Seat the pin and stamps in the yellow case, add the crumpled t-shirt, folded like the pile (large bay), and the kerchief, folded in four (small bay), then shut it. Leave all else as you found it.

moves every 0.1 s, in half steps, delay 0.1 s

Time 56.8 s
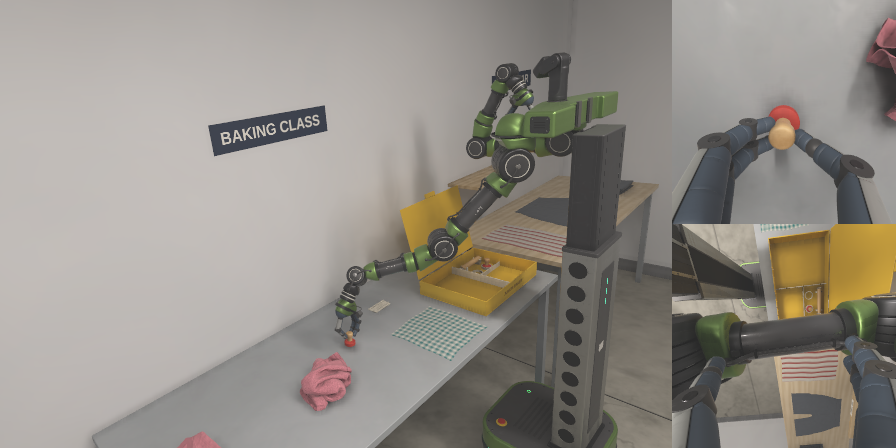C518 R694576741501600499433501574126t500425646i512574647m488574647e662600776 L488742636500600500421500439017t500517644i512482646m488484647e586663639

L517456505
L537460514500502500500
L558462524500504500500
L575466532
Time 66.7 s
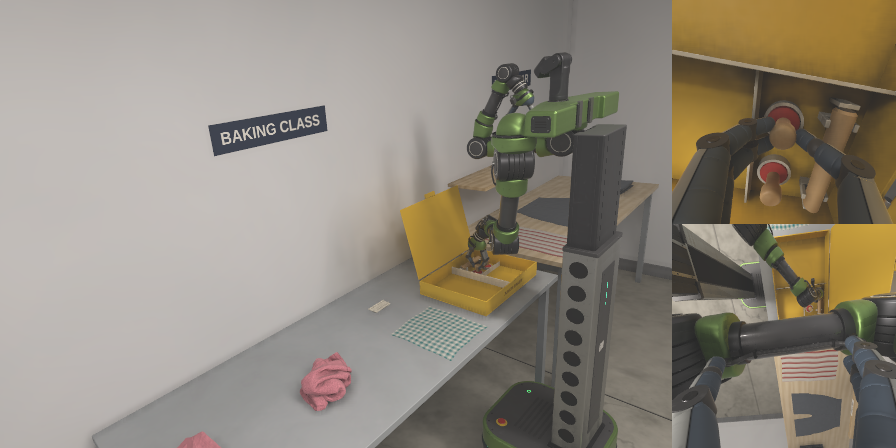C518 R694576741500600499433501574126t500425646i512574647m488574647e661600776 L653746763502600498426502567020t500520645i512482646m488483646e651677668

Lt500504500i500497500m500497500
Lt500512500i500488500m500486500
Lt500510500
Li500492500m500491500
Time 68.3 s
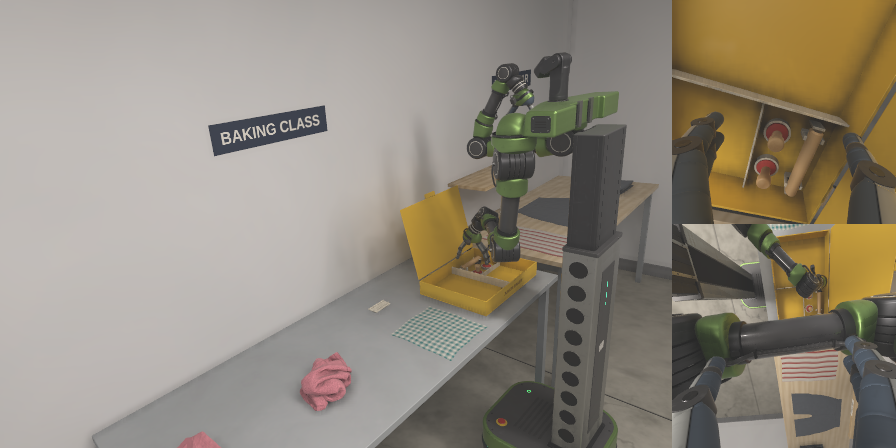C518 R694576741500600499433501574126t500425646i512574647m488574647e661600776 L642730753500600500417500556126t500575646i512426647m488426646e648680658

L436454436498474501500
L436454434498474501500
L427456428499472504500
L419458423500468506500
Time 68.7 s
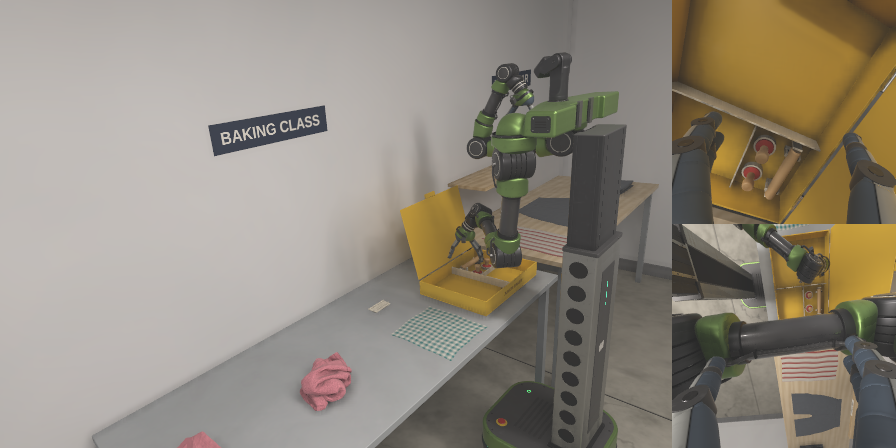C518 R694576741500600499433501574126t500425646i512574647m488574647e661600776 L629721740500600500409500541126t500575646i512426647m488426646e645683648

L411462418501466508500
L408462416501464508500
L409462418501466508500
L409460418499466509500
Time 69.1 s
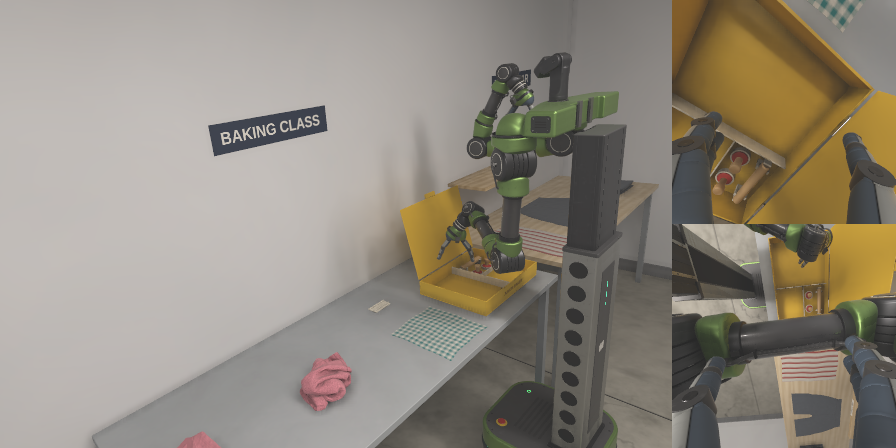C518 R694576741500600499433501574126t500425646i512574647m488574647e661600776 L613714726496600501402496521126t500575646i512426647m488426646e644684639

L409462418499466509500
L409462418499464509500
L411462418499464509500
L409462418499464509500
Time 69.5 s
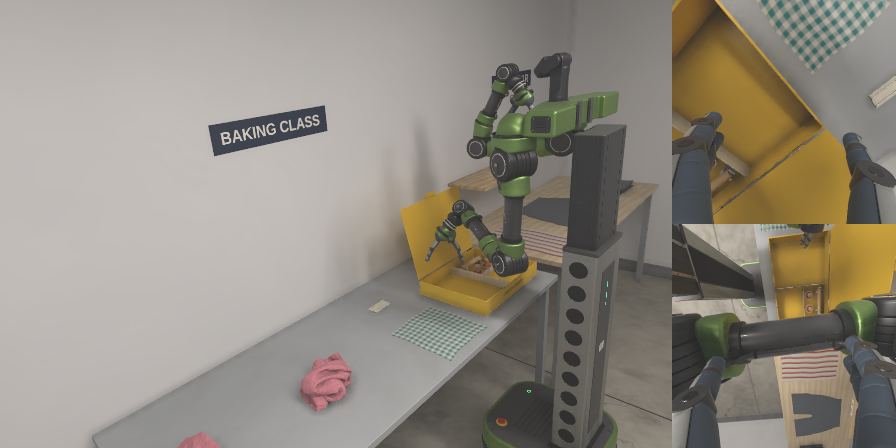C518 R694576741500600499433501574126t500425646i512574647m488574647e661600776 L597708711491600499400491500126t500575646i512426647m488426646e645684635

L409462418499464509500
L410462416499464509500
L419462412499466509500
L426460408499468509500
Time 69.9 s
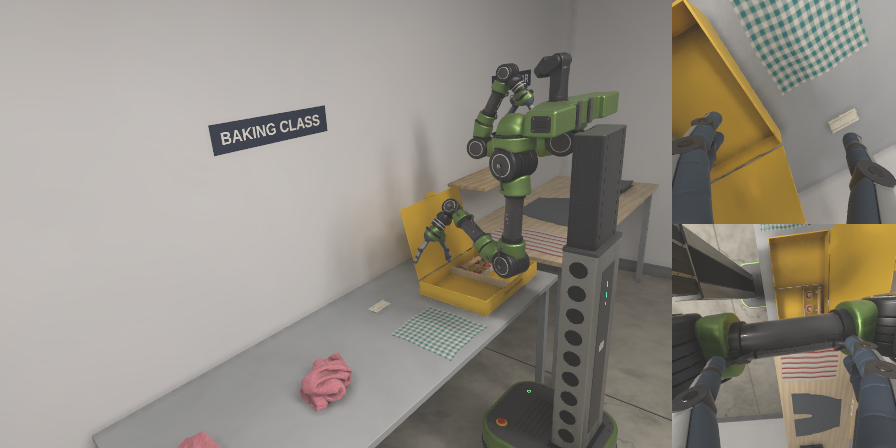C518 R694576741500600499433501574126t500425646i512574647m488574647e661600776 L581701697487599497403487479126t500575646i512426647m488426646e645684634

L433460403499470509500
L439464407497472510500
L459474434498480507500
hold
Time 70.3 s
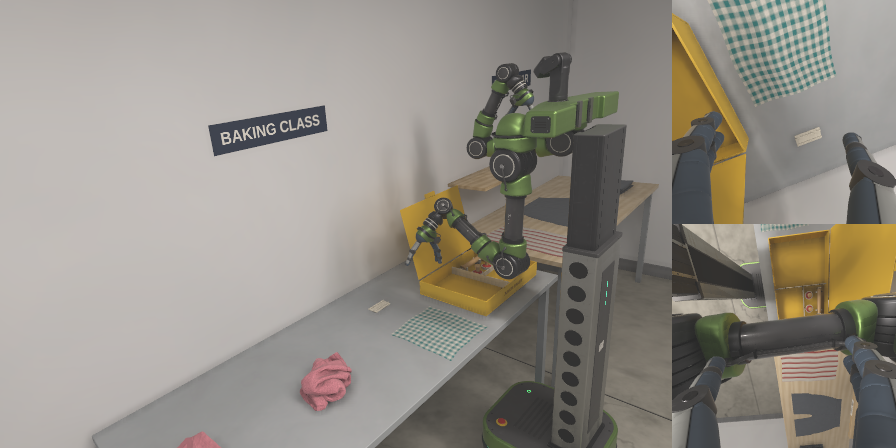C518 R694576741500600499433501574126t500425646i512574647m488574647e661600776 L570695681484598494409483463126t500575646i512426647m488426646e645684633

hold
hold
hold
hold
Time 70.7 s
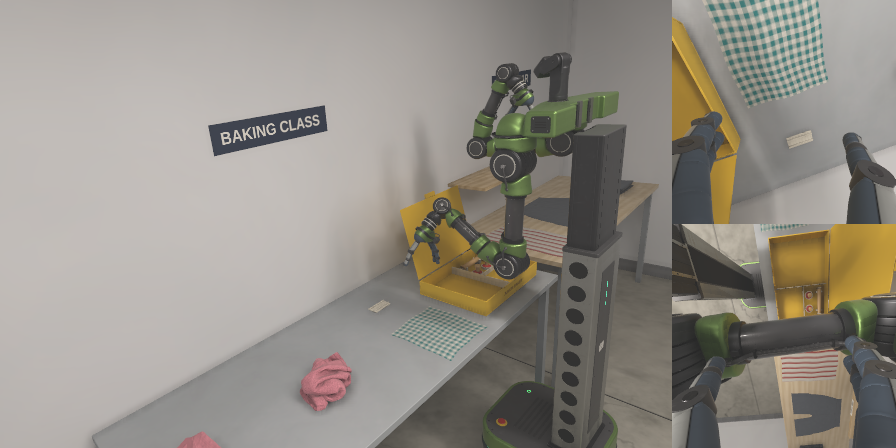C518 R694576741500600499433501574126t500425646i512574647m488574647e661600776 L570695680483598494409482462126t500575646i512426647m488426646e645684633

hold
L502500499
L504500501
hold
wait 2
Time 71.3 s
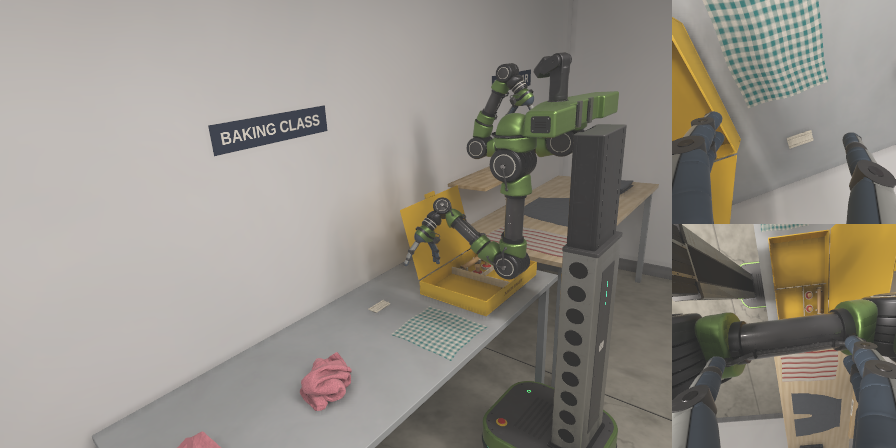C518 R694576741500600499433501574126t500425646i512574647m488574647e661600776 L570695681483598494409482462126t500575646i512426647m488426646e645684633

hold
L479486465499488503500
L457474433499478504500
L439464407498470507500
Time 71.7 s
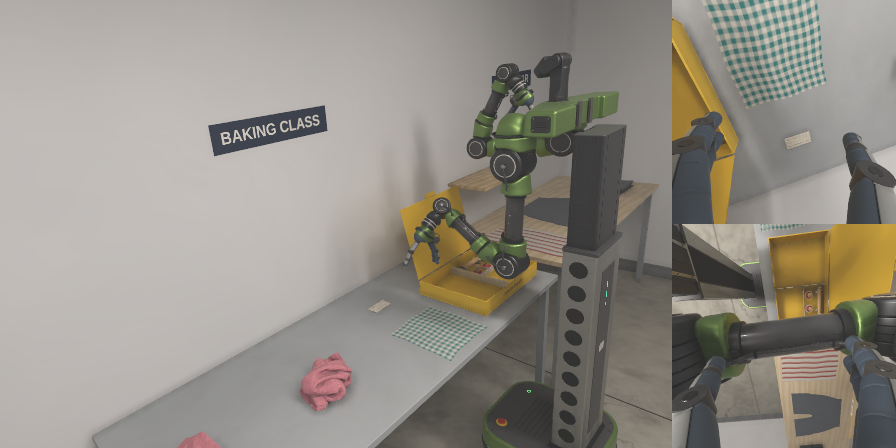C518 R694576741500600499433501574126t500425646i512574647m488574647e661600776 L567693676482598492412481457126t500575646i512426647m488426646e645684634

L437462402498470507500
L436460400498470507500
L437460402498470507500
L437460402497468510500
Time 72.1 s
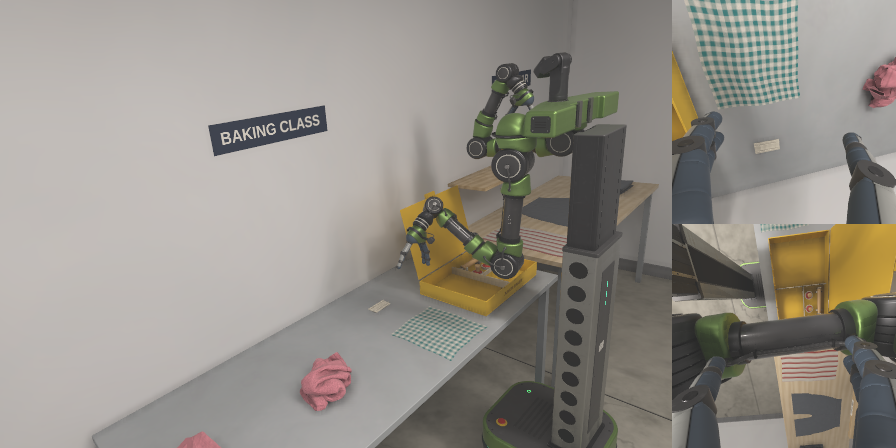C518 R694576741500600499433501574126t500425646i512574647m488574647e661600776 L555686659481597489422478442126t500575646i512426647m488426646e641684636

L437460402497468510500
L437460402496468508500
L437460402496468508500
L437460402496468508500
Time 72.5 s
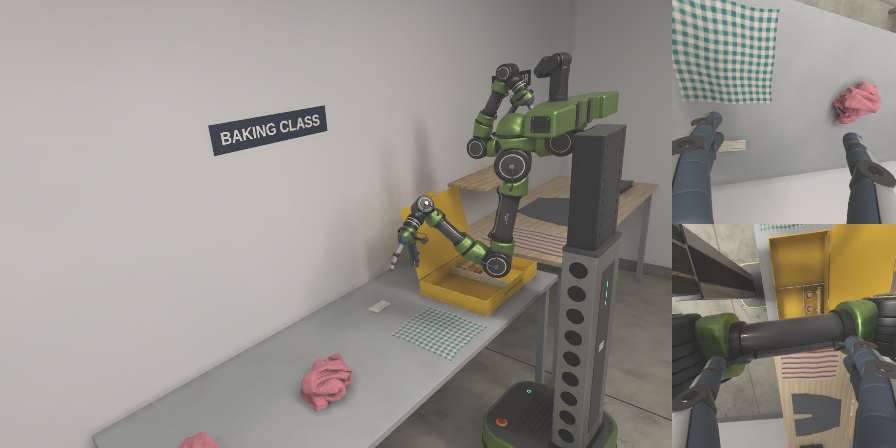C518 R694576741500600499433501574126t500425646i512574647m488574647e661600776 L545680644479597484434474430126t500575646i512426647m488426646e634683638

L437462402496470508500
L435460402497470510500
L439462401497470510500
L455462393499472509500
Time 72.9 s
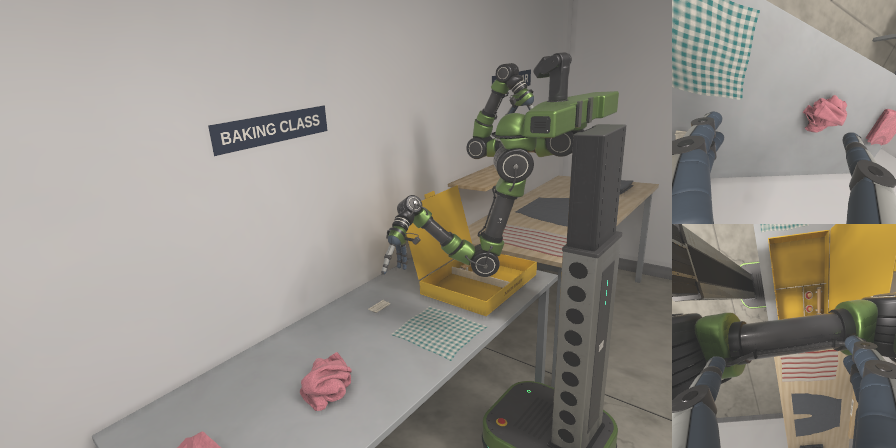C518 R694576741500600499433501574126t500425646i512574647m488574647e662600776 L532673624478595478451470418126t500575646i512426647m488426646e619680638

L473464384500474511500
L485464378502478510500
L491464376502478510500
L491464376502478510500
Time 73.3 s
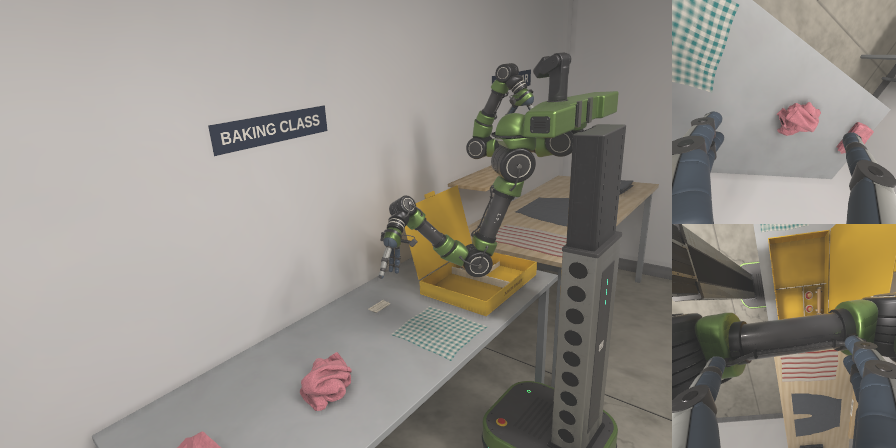C518 R694576741500600499433501574126t500425646i512574647m488574647e661600776 L528667604476594476466469411126t500575646i512426647m488426646e611678633

L492464377500478511500
L490464378500478513500
L489464376500478513500
L489466376502478510500
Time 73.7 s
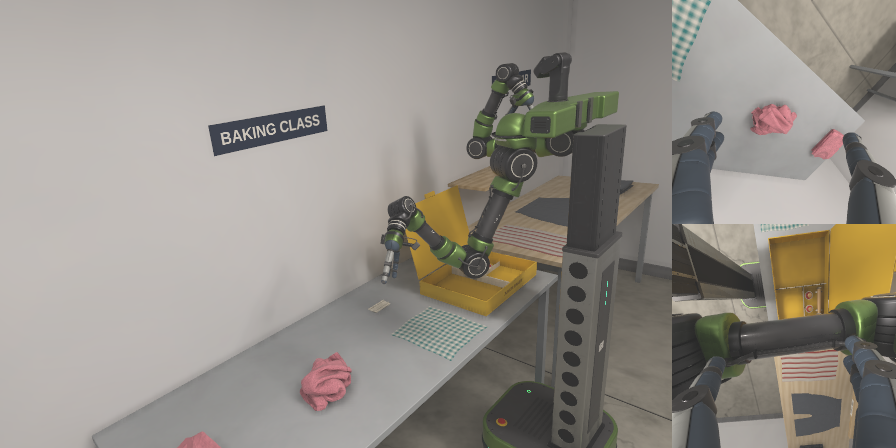C518 R694576741500600499433501574126t500425646i512574647m488574647e662600776 L526661582474593474480468407126t500575646i512426647m488426646e605675625

L491464376502478510500
L491464376500480511500
L492464377500480511500
L490464378500478511500
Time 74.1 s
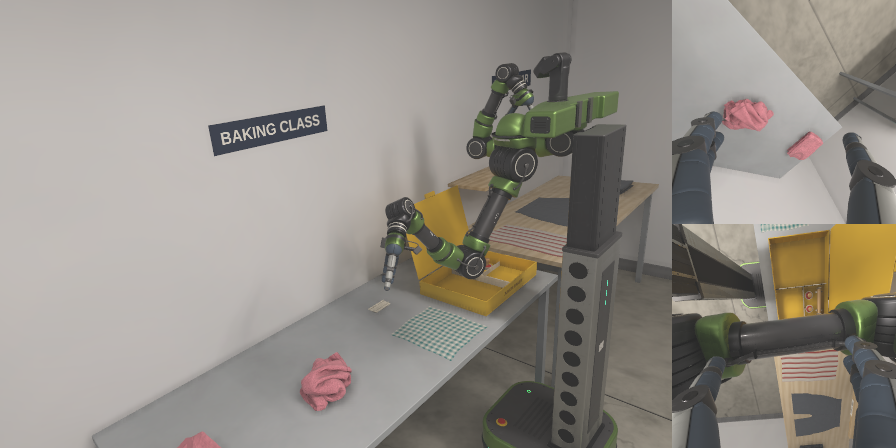C518 R694576741500600499433501574126t500425646i512574647m488574647e662600776 L523655560472591471494468405126t500575646i512426647m488426646e599669615

L490466384502480510500
L496474418501486508500
L500486460
hold
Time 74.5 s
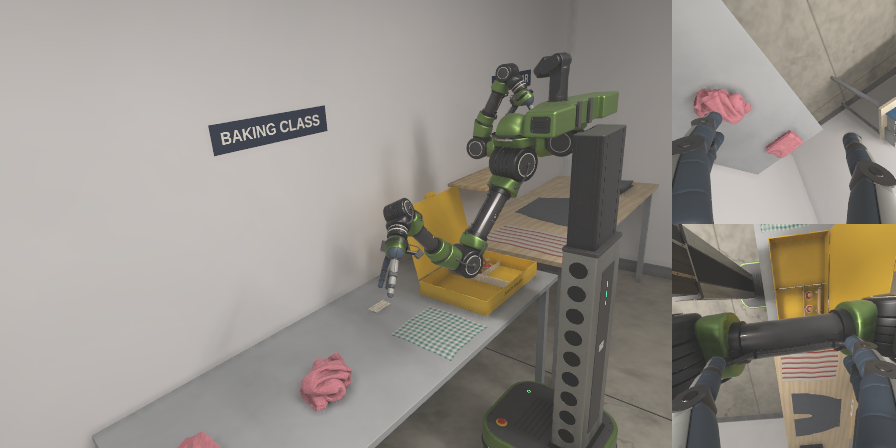C518 R694576741500600500433501574126t500425646i512574647m488574647e662600776 L522651545471590469504469405126t500575646i512426647m488426646e594665608

hold
hold
hold
hold
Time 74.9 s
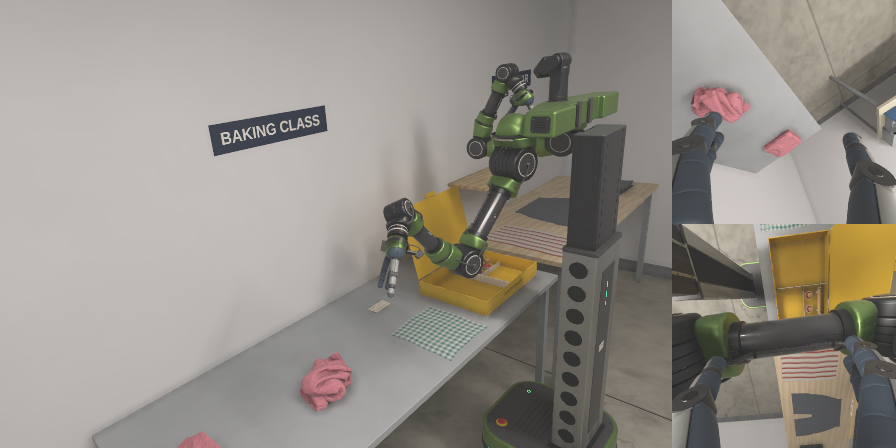C518 R694576741500600499433501574126t500425646i512574647m488574647e662600776 L522651544470590469504469405126t500575646i512426647m488426646e594664607

L508506540501510496500
L514514584502522493500
L518518619503530490500
L520518627504532488500
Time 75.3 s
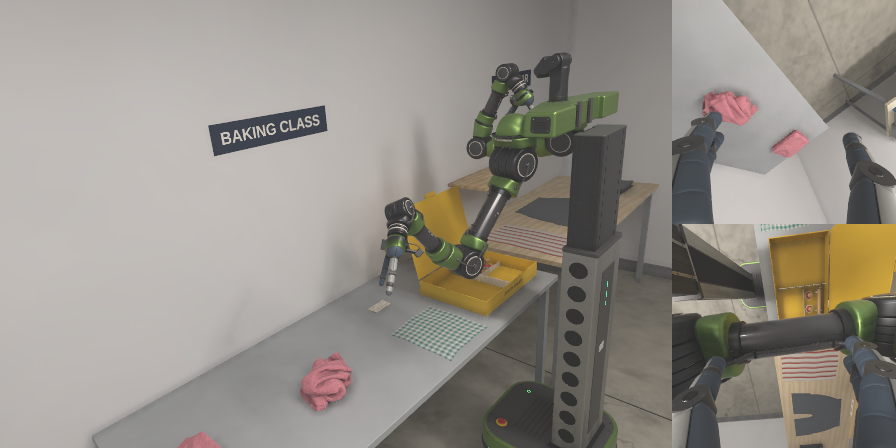C518 R694576740500600500433501574126t500425646i512574647m488574647e662600776 L523653556470591472494469405126t500575646i512426647m488426646e597668612

L520518625504532488500
L519520623504532488500
L518522621504532488500
L519522623504532488500
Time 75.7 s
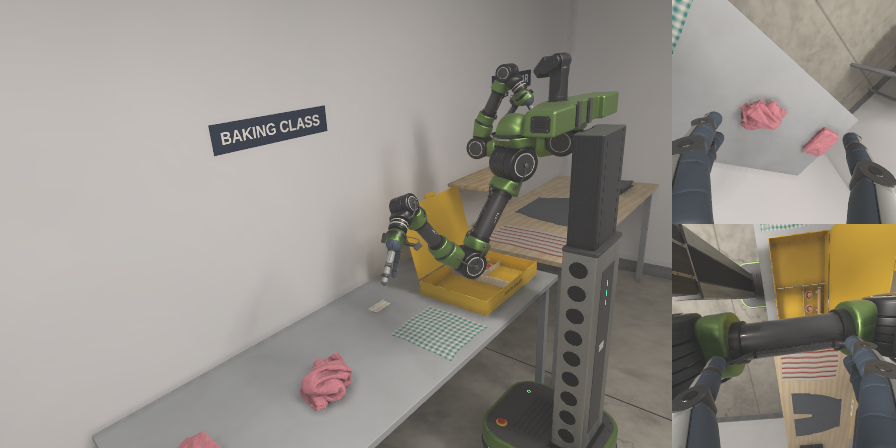C518 R694576741500600499433501574126t500425646i512574647m488574647e661600776 L526657578472594480473472408126t500575646i512426647m488426646e602673621

L519520623506532487500
L520520625506532487500
L518518625505532490500
L518520625504532488500
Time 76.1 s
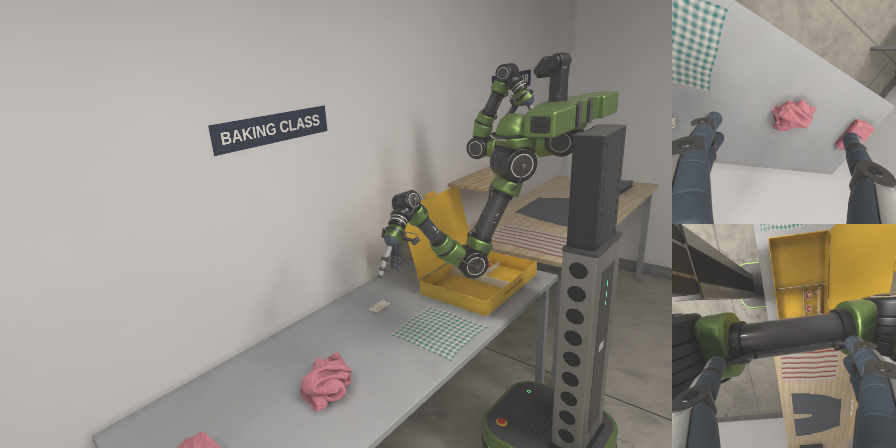C518 R694576741500600500433501574126t500425646i512574647m488574647e661600776 L528661600476596487454477414126t500575646i512426647m488426646e607675629

L517520624504532488500
L517520624506534487500
L517520624507534489500
L521520622505534490500
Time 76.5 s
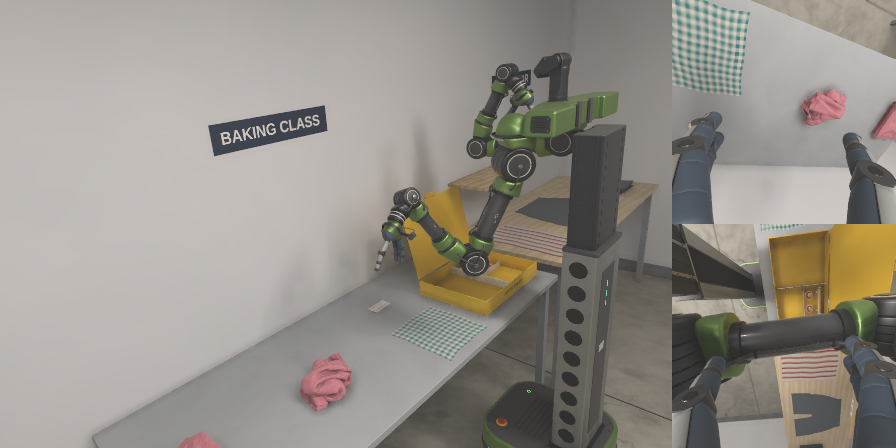C518 R694576741500600500433501574126t500425646i512574647m488574647e661600776 L531665622481598494436483425126t500575646i512426647m488426646e610677635

L535522613503534490500
L551524601499536492500
L564526594500538494500
L567526591500540494500
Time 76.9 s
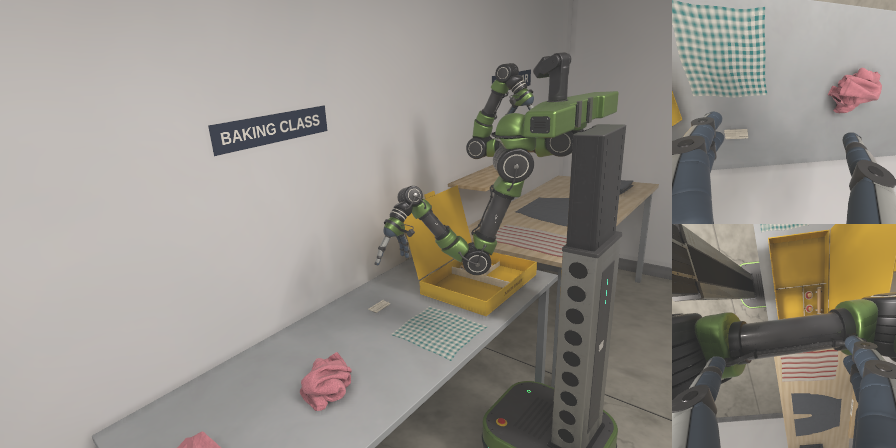C518 R694576741501600499433501574126t500425646i512574647m488574647e661600776 L538669641485599497421486440126t500575646i512426647m488426646e617679640

L567526591500540494500
L567528591500540494500
L567528591498540494500
L565528591499540496500
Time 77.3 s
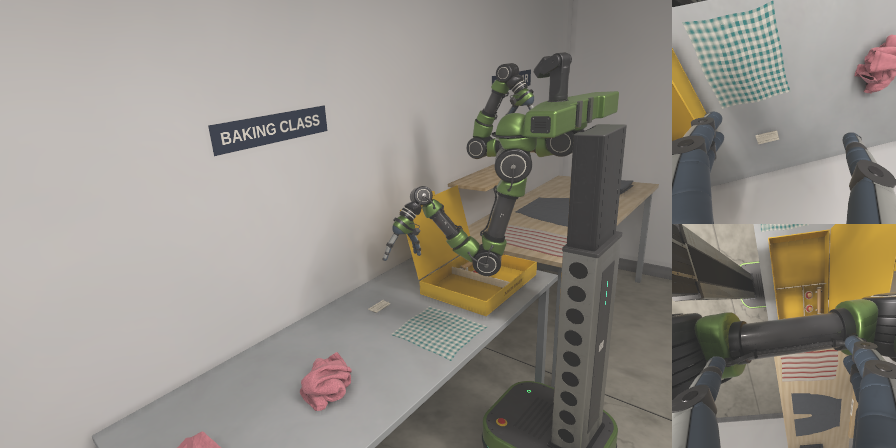C518 R694576741500600500433501574126t500425646i512574647m488574647e661600776 L549674658488599499408489461126t500575646i512426647m488426646e628682641

L564526589501540496500
L564526589500540494500
L566526589500540494500
L567528591498540494500
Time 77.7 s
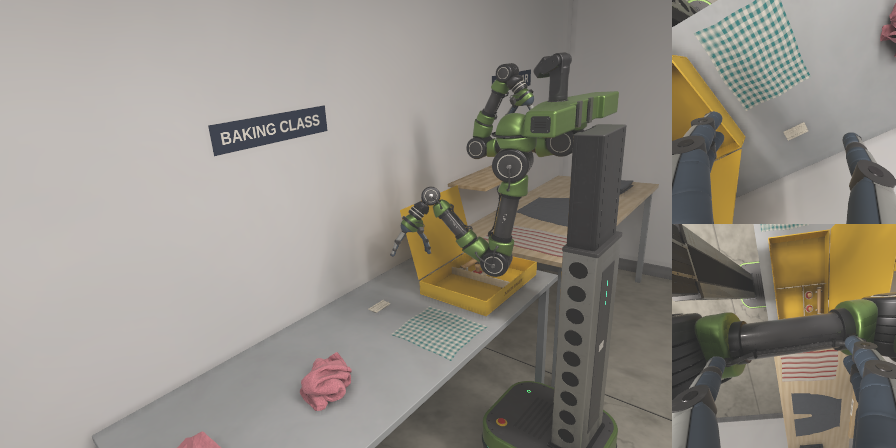C518 R694576741500600499433501574126t500425646i512574647m488574647e661600776 L560679674491600500402491485126t500575646i512426647m488426646e635683640

L567528591500540494500
L565528591500540494500
L565528591500540494500
L565528591498540494500
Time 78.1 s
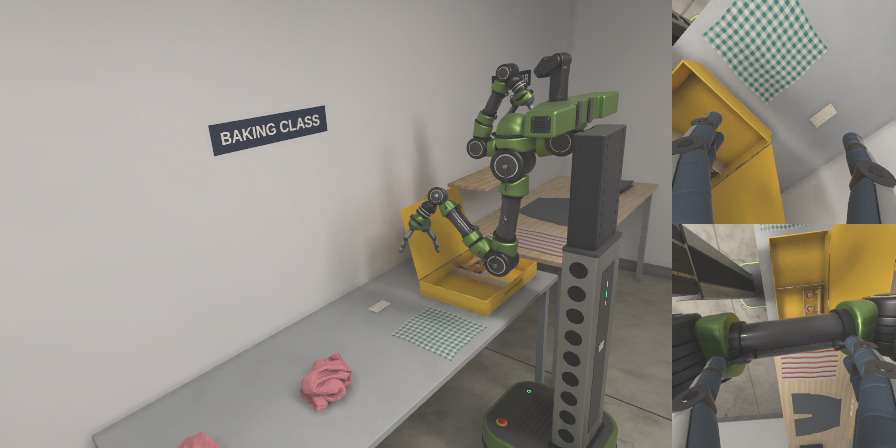C518 R694576741500600499433501574126t500425646i512574647m488574647e661600776 L572684690495600501401495509126t500575646i512426647m488426646e639683640

L565526591500540494500
L564526589500540494500
L566526589500540494500
L563526586500536494500
